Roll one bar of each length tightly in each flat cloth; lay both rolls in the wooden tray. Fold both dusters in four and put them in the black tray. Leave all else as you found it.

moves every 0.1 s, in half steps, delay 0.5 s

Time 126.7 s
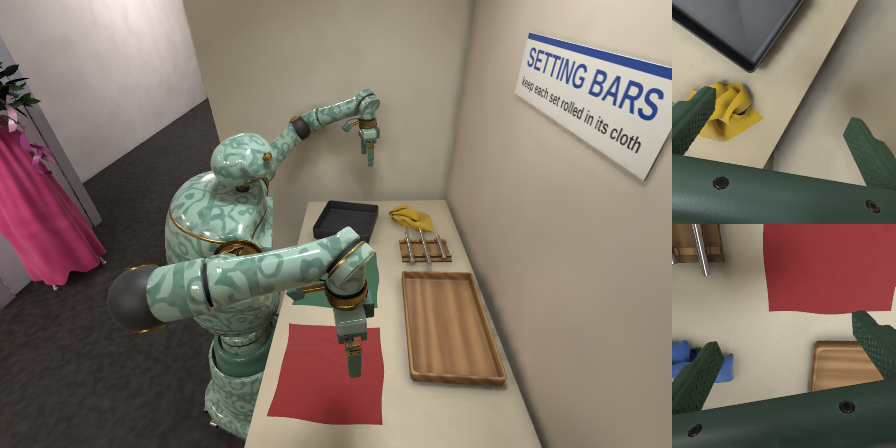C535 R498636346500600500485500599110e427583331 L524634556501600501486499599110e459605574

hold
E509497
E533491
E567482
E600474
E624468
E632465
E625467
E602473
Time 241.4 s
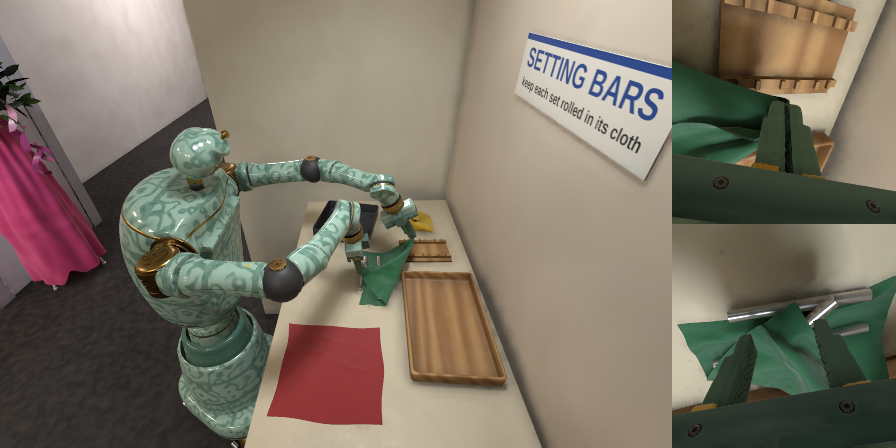C535 R509678450518598512505487599050e464623379 L556670474550587497586450493002e472625521

R502506496
R504508496
R504508496
R504510496500500498494
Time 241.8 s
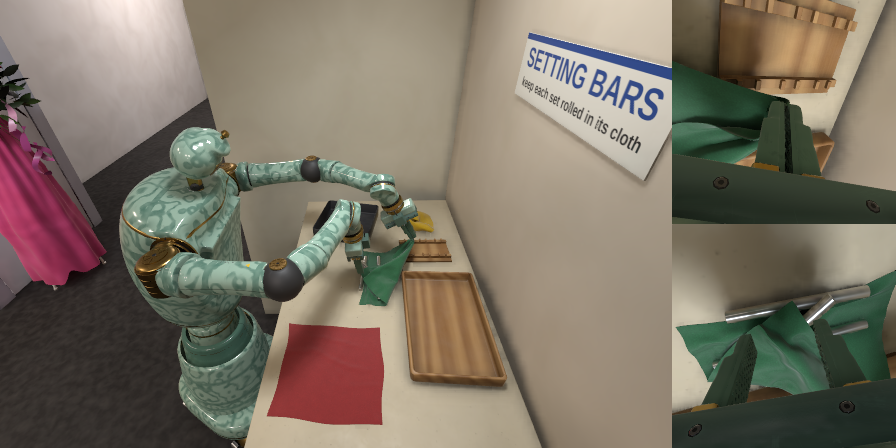C535 R509678450518598513506486599050e464623380 L556670474550587497586450493002e472626521

R504510496
R505508494
R505506494
R504508496
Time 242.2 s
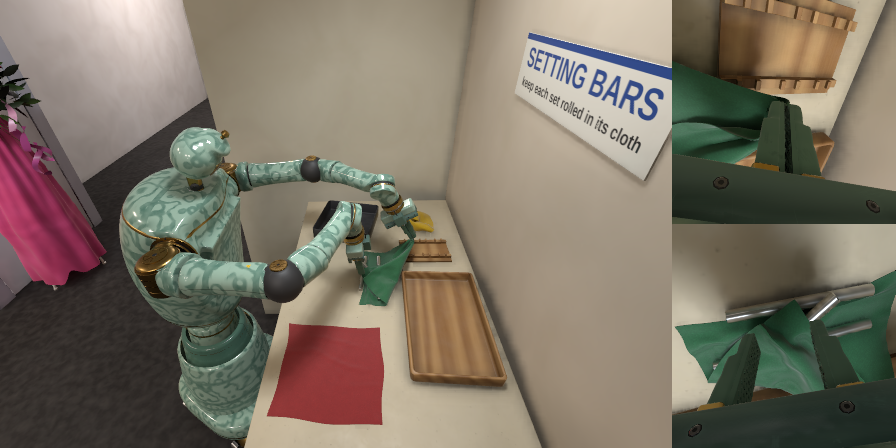C535 R510679450518598513506486599044e464624380 L556670474550587497586450493002e472625521

R504508496
R502508496500500500497
R502510496500500500497
R502510496
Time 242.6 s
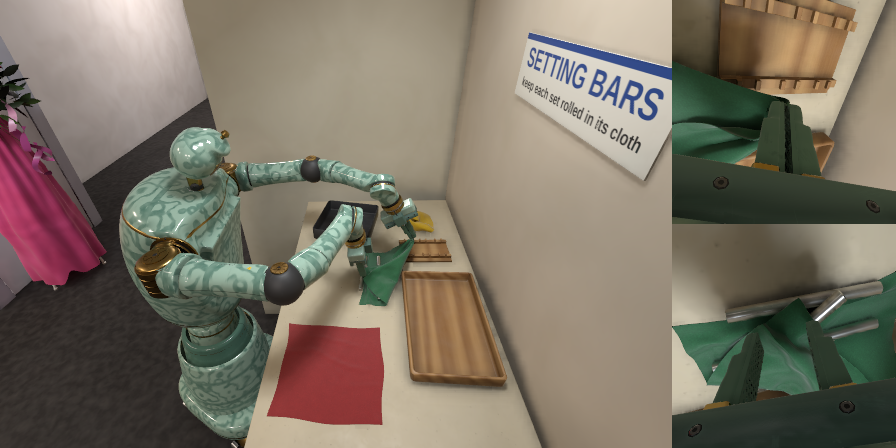C535 R512681449519597513506486599038e464626379 L556669474550587497586450493002e472625521

R502510498
R500510498
R500510500
R500510500
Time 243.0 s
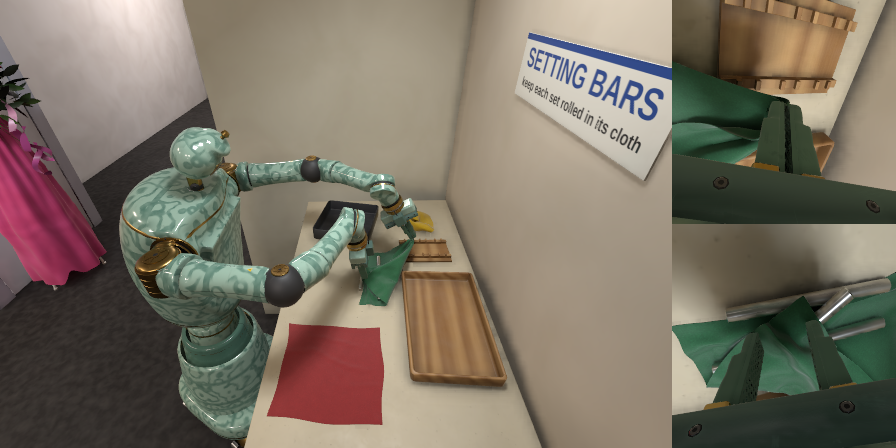C535 R513683448518597513506486599035e464627379 L556669474550587497586450493002e472625521

R498510500
R498510500
R500510500
R500512500
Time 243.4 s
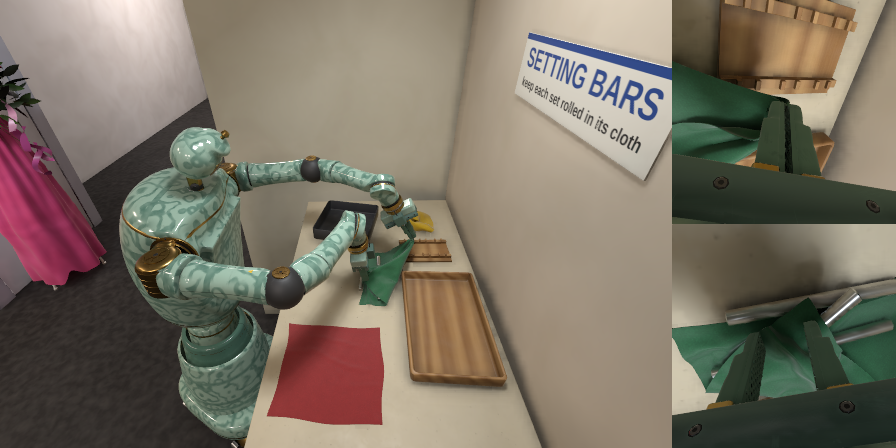C535 R513686447518597513506486599035e464629379 L556669474550587497586450493002e472625521

R498498500
hold
hold
hold
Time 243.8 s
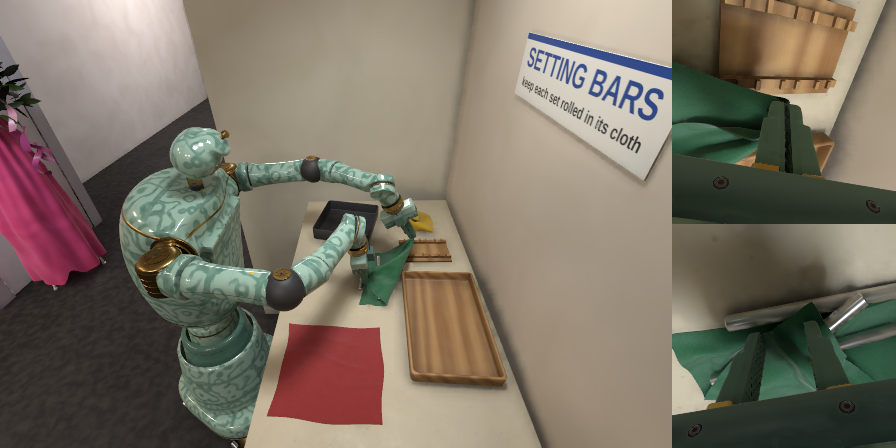C535 R513688448518597513506486599035e464630379 L556669474550587497586450493002e472625521

hold
hold
hold
R500498500500500500495
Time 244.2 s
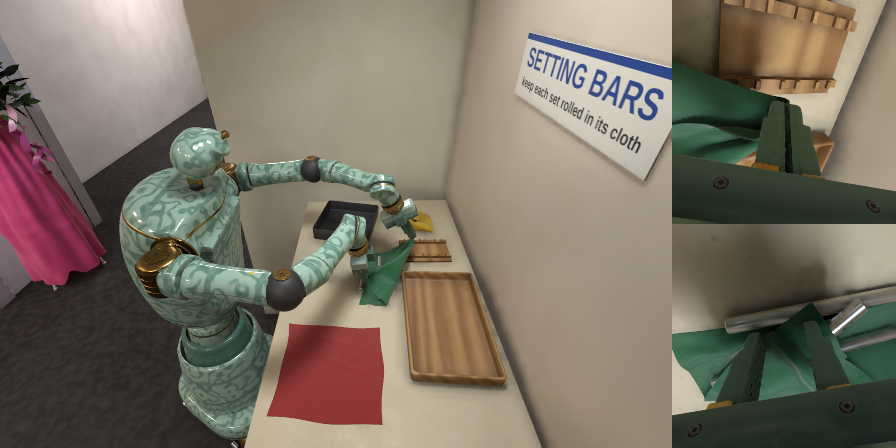C535 R513688448518597513506486599035e464630379 L556670474550587497586450493002e472626521

hold
hold
hold
R498498500500500500494
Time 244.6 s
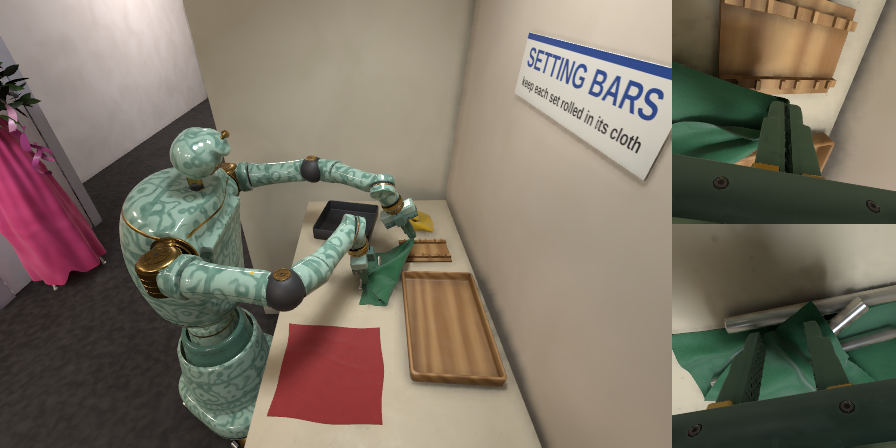C535 R513688447518597513506486599035e464630379 L556670474550587497586450493002e472625521

hold
R498498500500500500494
hold
R498500500500500500494
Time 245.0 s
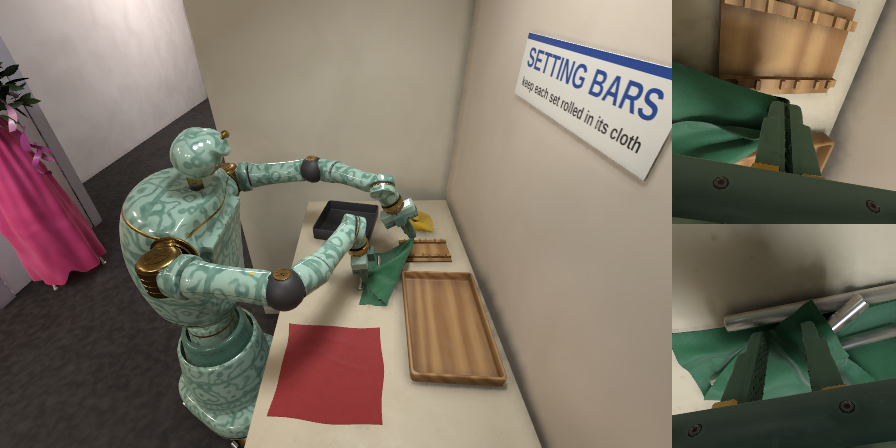C535 R513688447518597513506486599030e464630379 L556670474550587497586450493002e472625521

hold
hold
hold
R500498500500500500496
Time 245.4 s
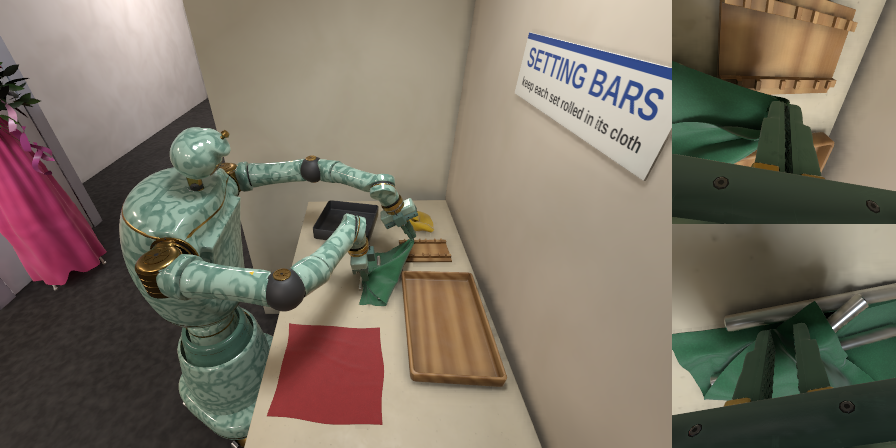C535 R513688447518597513506486599018e464630379 L556669474550587497586450493002e472625521

hold
hold
hold
R498498502500500500497
hold
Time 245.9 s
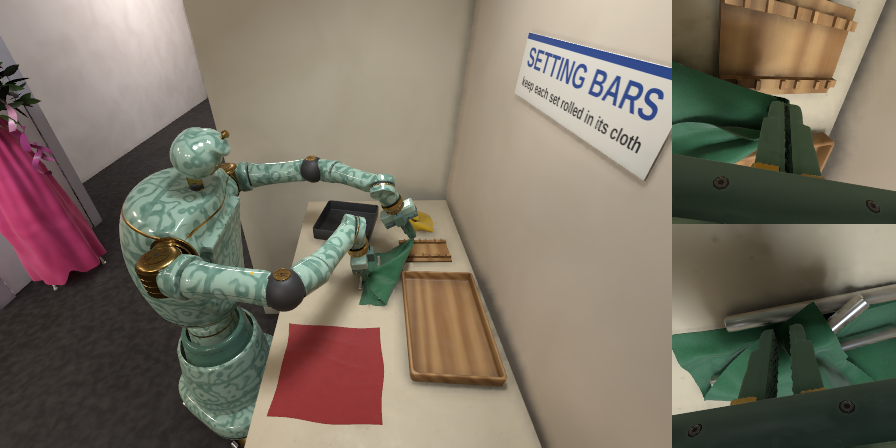C535 R513688447518597513506486599012e464630379 L556669474550587497586450493002e472625521

hold
hold
hold
R501484494500502500500 L500500500
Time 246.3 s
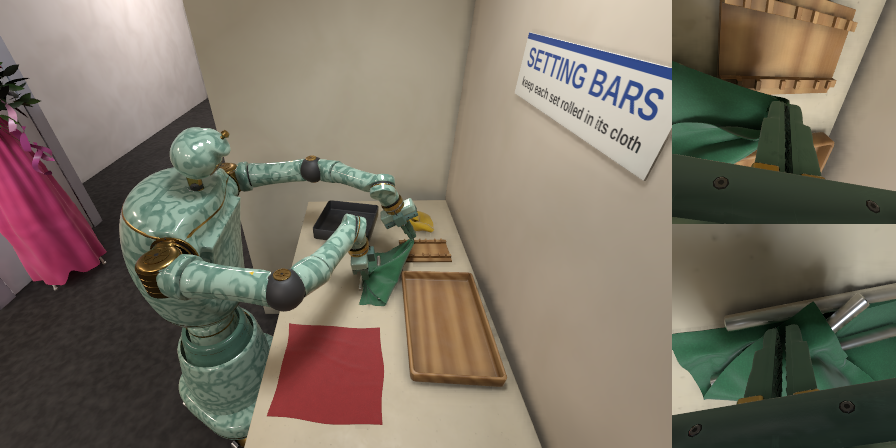C535 R513688447518598513506486599002e464630379 L556669474550587497586450493002e472625521

R501470490500504500500 L502504500500500498500
R501462488500504500500 L502504500
R503464488500504500500 L502504502500500496500
R505464484500506500500 L502504502
R508468483500508500500 L502506500
